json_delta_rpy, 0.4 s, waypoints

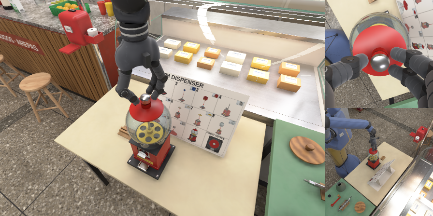R 663 -98 377, 0 0 -100, 75 -67 0, 33, tips 0 -28 177, 15 27 178, -15 27 178. Base. Camera 328 -245 709, 65 18 -74, 24 -97 -2

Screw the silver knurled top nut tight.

{"arm": {"position": {"x": -0.9, "y": -1.2, "z": 0.8}, "rotation": {"roll": -0.4, "pitch": 0.0, "yaw": 27.3}, "thumb": {"thumb_x": 0.0, "thumb_y": 0.1, "thumb_z": -0.1}, "index": {"index_x": 0.0, "index_y": -0.3, "index_z": -0.1}, "middle": {"middle_x": 0.0, "middle_y": 0.1, "middle_z": -0.1}}, "base": {"forward": -0.1, "left": 0.1, "turn_left": 0.0}}
